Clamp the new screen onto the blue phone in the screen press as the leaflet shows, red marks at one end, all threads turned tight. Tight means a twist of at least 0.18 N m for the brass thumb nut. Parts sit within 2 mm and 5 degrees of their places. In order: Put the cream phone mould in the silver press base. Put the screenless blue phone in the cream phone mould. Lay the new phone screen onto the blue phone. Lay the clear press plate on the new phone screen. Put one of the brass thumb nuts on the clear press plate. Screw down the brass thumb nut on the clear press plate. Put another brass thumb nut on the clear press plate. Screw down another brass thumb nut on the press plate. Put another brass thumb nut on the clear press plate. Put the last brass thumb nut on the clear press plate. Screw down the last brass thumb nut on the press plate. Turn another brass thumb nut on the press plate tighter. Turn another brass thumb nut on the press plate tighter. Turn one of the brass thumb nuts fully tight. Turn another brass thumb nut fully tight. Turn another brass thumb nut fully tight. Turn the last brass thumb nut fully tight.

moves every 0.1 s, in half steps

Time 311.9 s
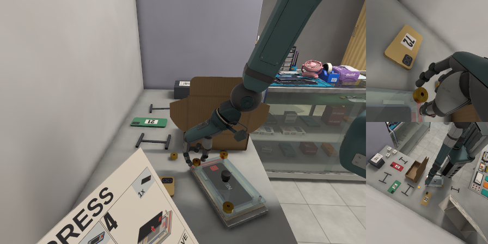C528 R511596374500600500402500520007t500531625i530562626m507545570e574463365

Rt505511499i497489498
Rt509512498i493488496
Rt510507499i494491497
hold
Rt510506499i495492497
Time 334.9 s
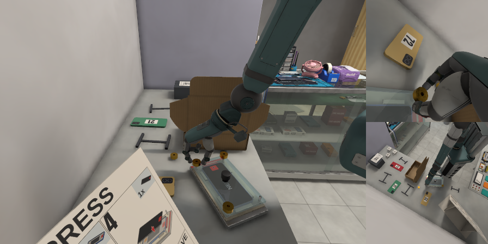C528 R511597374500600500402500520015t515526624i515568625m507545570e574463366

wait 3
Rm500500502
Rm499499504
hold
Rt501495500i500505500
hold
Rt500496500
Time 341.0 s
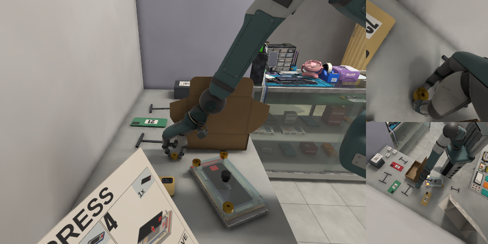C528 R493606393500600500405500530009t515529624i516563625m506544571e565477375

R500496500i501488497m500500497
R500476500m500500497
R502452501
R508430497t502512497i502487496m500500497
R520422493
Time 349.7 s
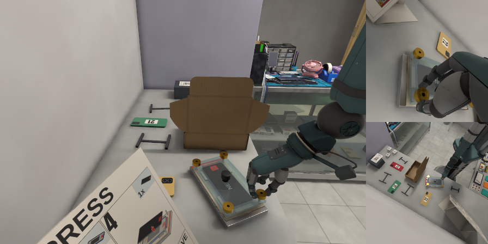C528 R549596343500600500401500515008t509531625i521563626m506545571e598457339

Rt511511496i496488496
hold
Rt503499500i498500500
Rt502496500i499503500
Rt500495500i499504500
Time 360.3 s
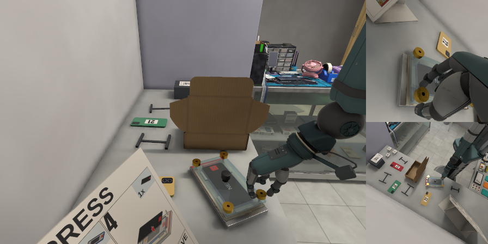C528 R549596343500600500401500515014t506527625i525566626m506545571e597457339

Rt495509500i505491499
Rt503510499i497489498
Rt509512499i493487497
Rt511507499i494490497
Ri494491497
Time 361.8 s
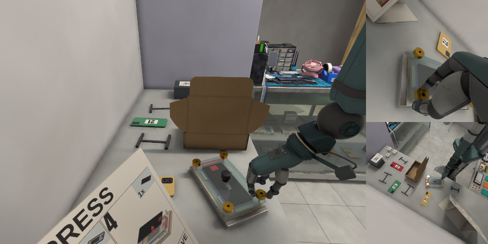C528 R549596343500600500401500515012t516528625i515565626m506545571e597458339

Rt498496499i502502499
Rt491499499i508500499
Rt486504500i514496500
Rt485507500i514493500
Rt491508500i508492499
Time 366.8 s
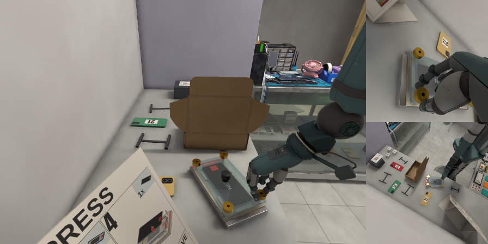C528 R549596343500600500401500515003t504534624i528559626m506545571e597458339

Rt511507498i493491496
Rt512508497i493491496
Rt512509497i493490496
Rt511511497i494489496
Rt510512496
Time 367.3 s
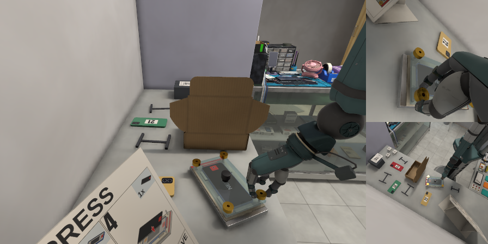C528 R549596343500600500401500515010t512529625i518564626m506545571e597458339

Rt505500500i497499500
Rt503498500i499502500
Rt501495500i499504500
Rt499496499i501502499
Rt493498499i507501499
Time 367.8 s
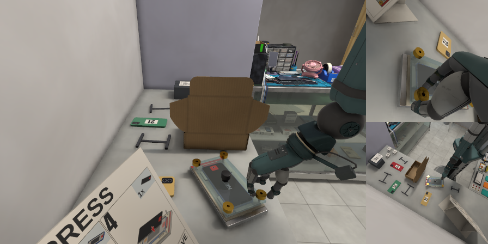C528 R549596343500600500401500515015t516526625i515567626m506545571e597458339

Rt487503500i513497500
Rt484507500i514494500
Rt489508500i509492500
Rt498510500i501491499
Rt507511499i496489497
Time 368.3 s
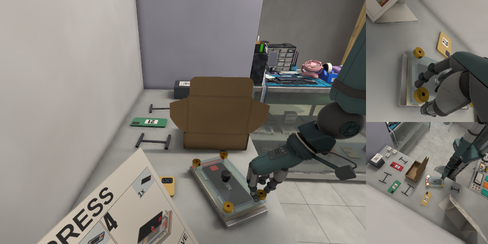C528 R549596343500600500401500515005t500533624i530560626m506545571e597458339

Rt510512499i494488497
Rt510507499i494490497
Rt510506499i494491497
Rt510506498
Rt511507498i494491496
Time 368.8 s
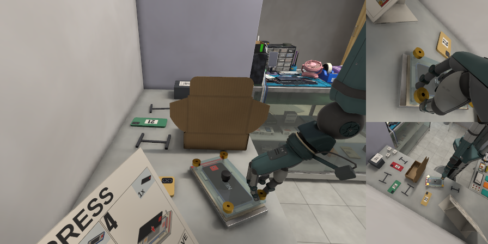C528 R549596343500600500401500515003t504534624i527559626m506545571e597458339

Rt512508498i493491496
Rt512509497i492491496
Rt512510497
Rt511511496i496488496
hold
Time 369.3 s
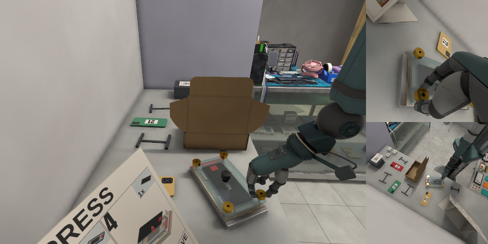C528 R549596343500600500401500515010t512530625i518564626m506545571e597458339

Rt504499500i498500500
R502500501t502496500i498503500
Rt500495500i499504499
Rt495497500i504502499
Rt488501500i510499500
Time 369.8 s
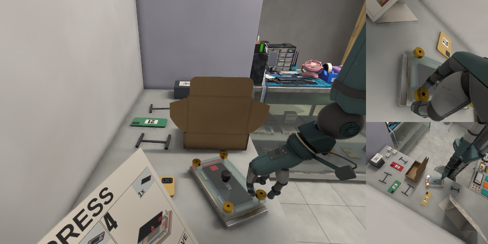C528 R549596343500600500401500515016t516525624i516567625m506545571e597458339

Rt484506500i514495500
Rt487508500i513493500
Rt495509499i505491499
Rt504511499i498489498
Rt509512499i493487497
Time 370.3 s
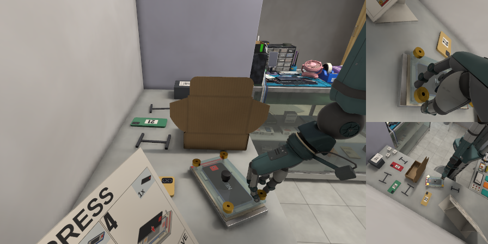C528 R549596343500600500401500515004t500533624i531559625m506545571e597458339

Rt511507500i494490498
Ri494491497
Rt510506498i494491496
Rt510506498i493491496
Rt512507498i493491496
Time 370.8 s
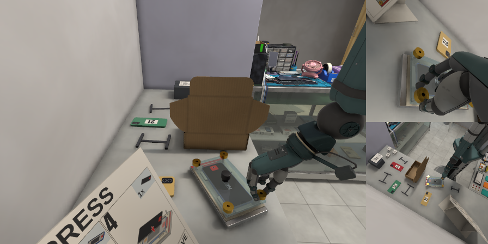C528 R549596343500600500401500515004t505533624i526560626m506545571e597458339

Rt512508497i493490496
Rt512510497i494489496
Rt511511497i495488496
Rt509512496
Rt504500499i497500499
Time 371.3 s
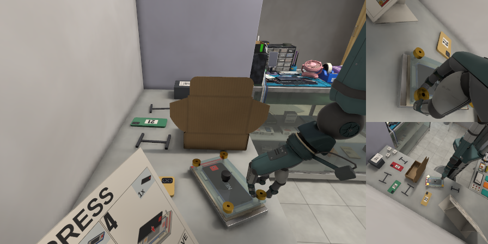C528 R549596343500600500401500515010t514529625i516564626m506545571e597458339

Rt503497499i499502499
Rt501495500i499503500
Rt498496500i502502500
Rt491499500i508500500
Rt485504500i513496500
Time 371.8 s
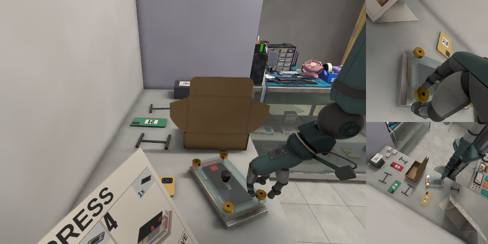C528 R549596343500600500401500515016t514525624i518567626m506545571e597458339

Rt485507500i514493500
Rt491508500i508492499
Rt500510499i500491498
Rt508512499i495489497
Rt509512499i493488497
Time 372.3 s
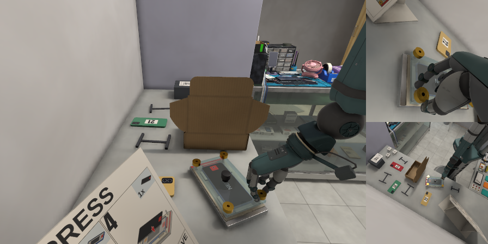C528 R549596343500600500401500515002t502535624i530559625m506545571e597458339

Rt510507500i494490498
Rt510506499i494491497
Rt510506498i494491496
Rt511507498i493491496
Rt512508498
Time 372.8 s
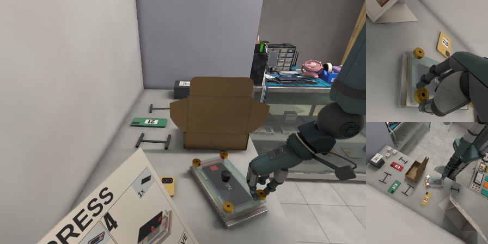C528 R549596343500600500401500515005t505532624i525561626m506545571e597458339

Rt512509497i494490496
Rt512510497i495489496
Ri496488496
Rt508512496
Rt503498499i498501499
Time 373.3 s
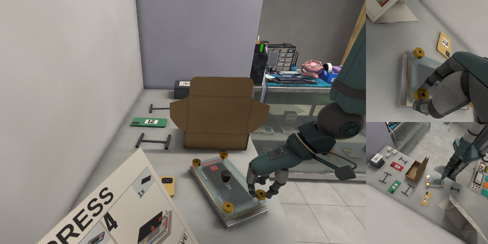C528 R549596343500600500401500515010t514529625i517564626m506545571e597458339

Rt502495499i498504499
Rt500495500i500503500
Rt494497500i505501500
Rt487502500i511498500
Rt484506500i514494500
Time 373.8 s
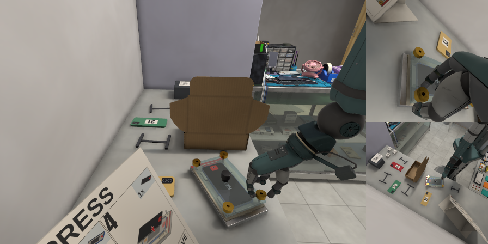C528 R549596343500600500401500515016t511525624i520567626m506545571e597458339

Rt488508500i511492500
Rt497509500i504491499
Rt505511499i496489497
Rt509512499i493488497
Rt510507499i494490497
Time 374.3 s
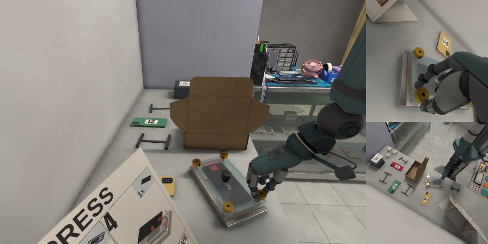C528 R549596343500600500401500515002t502535624i529559625m506545571e597458339

Ri495491497
Rt510507499i494491497
Rt510507498i493491496
Rt511507498i493491496
Rt512508497i493490496
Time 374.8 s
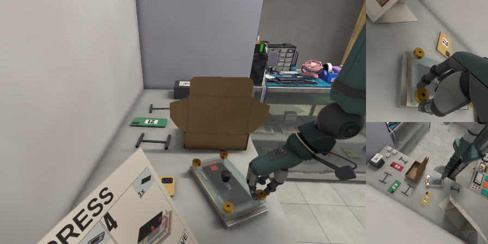C528 R549596343500600500401500515005t505532624i525561626m506545571e597458339

Rt512510497i494489496
Rt511511497
Rt509512496
Rt504499499i498500499
Rt502496499i498503499
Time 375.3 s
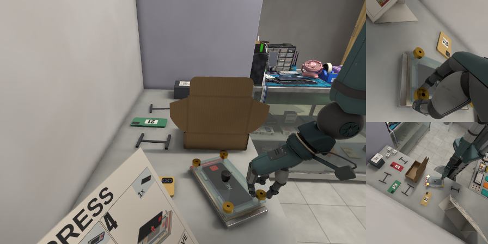C528 R549596343500600500401500515011t516529624i516564626m506545571e597458339

Rt501495500i499503500
Rt497497500i503502500
Rt490500500i509499500
Rt485505500i514495500
Rt485507500i513493500
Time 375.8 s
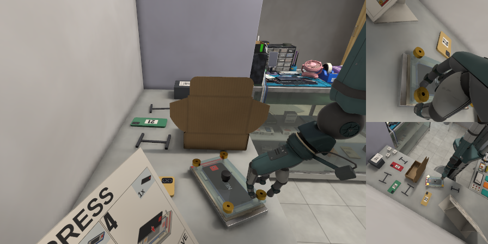C528 R549596343500600500401500515014t508526624i524566626m506545571e597458339

Rt493508500i507492499
Rt502510500i499490498
Rt509512499i494488497
Rt510508500i493490498
Rt510507499i494491497
